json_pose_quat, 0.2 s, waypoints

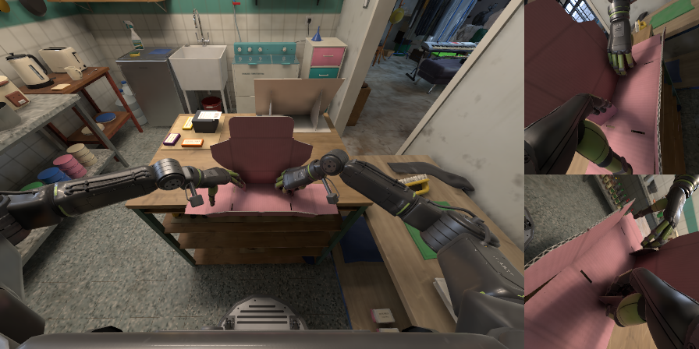R 507 -117 17, 34 -6 -94, -5 100 -8, 14, tips 14 43 122, 23 54 119, 4 90 125, -13 91 122, -27 83 109. L 464 127 54, 9 -10 -99, -62 78 -13, 96, tips 15 12 123, 23 -106 124, 4 -105 126, -13 -107 122, -28 -105 102. Base. Head 0 48. Camera 95 0 564, 67 0 -74, 0 -100 0
{"right": {"position": [0.507, -0.117, 0.017], "rotation": [0.172, -0.030, 0.984, -0.036], "gripper": 0.014, "thumb": [0.014, 0.043, 0.122], "index": [0.023, 0.054, 0.119], "middle": [0.004, 0.090, 0.125], "ring": [-0.013, 0.091, 0.122], "little": [-0.027, 0.083, 0.109]}, "left": {"position": [0.464, 0.127, 0.054], "rotation": [0.024, -0.329, 0.942, -0.062], "gripper": 0.096, "thumb": [0.015, 0.012, 0.123], "index": [0.023, -0.106, 0.124], "middle": [0.004, -0.105, 0.126], "ring": [-0.013, -0.107, 0.122], "little": [-0.028, -0.105, 0.102]}, "base": [0.000, 0.000, 0.000], "head": [0.000, 0.838]}

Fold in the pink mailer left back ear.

{"right": {"position": [0.507, -0.120, -0.003], "rotation": [0.163, -0.035, 0.985, -0.052], "gripper": 0.000, "thumb": [0.018, 0.064, 0.113], "index": [0.021, 0.043, 0.115], "middle": [0.005, 0.097, 0.127], "ring": [-0.012, 0.091, 0.122], "little": [-0.027, 0.084, 0.109]}, "left": {"position": [0.469, 0.104, 0.054], "rotation": [0.031, -0.425, 0.903, -0.060], "thumb": [0.014, 0.013, 0.122], "index": [0.021, -0.106, 0.124], "middle": [0.004, -0.106, 0.125], "ring": [-0.013, -0.106, 0.121]}}
